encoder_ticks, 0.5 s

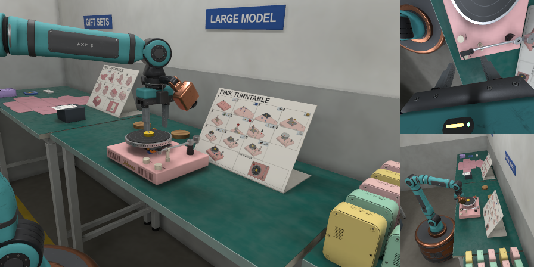R joints -23 -16 112 0 84 68, 459 165 191, 0 0 -100, 72 70 0, 60. Base. Camera 579 -756 460, 2 95 -30, 100 -1 3
1792,1865,3319,2047,3008,2826,60,0,0,2048

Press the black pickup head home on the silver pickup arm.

1801,1851,3281,2047,3061,2817,60,0,0,2048
